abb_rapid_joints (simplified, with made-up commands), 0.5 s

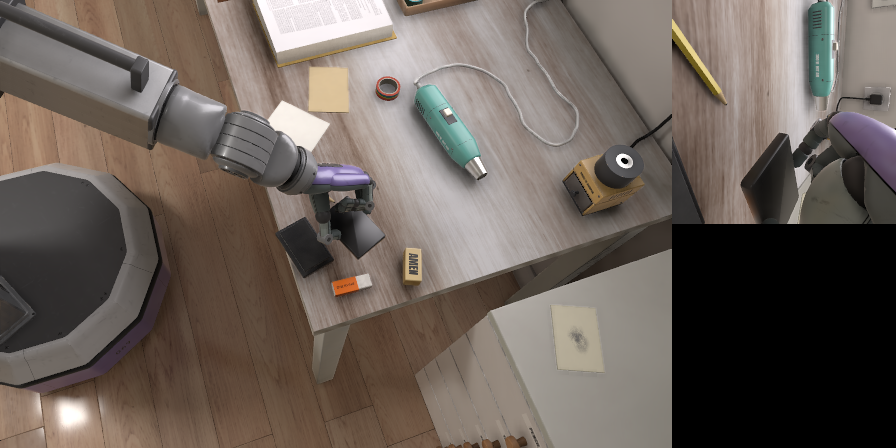R joints 64 74 159 20 -28 -89, 400 -681 60, -16 -66 -74, 99 -10 -13, 27, tips 16 14 108, 16 79 107, 7 32 70, -8 28 65, -17 31 56. Torso joints 663. Camera 111 -849 796, 34 24 -91, 66 -75 5
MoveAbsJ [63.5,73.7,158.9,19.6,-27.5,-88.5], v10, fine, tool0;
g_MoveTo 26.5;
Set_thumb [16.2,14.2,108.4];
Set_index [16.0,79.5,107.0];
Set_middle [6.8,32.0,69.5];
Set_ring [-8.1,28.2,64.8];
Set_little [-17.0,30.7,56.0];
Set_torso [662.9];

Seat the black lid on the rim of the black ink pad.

MoveAbsJ [64.2,69.9,102.7,5.1,-21.9,-69.4], v500, fine, tool0;
g_MoveTo 11.5;
Set_thumb [15.7,19.9,107.6];
Set_index [16.8,73.7,106.1];
Set_middle [6.8,32.0,69.4];
Set_ring [-8.2,28.3,63.6];
Set_little [-16.6,30.7,56.5];
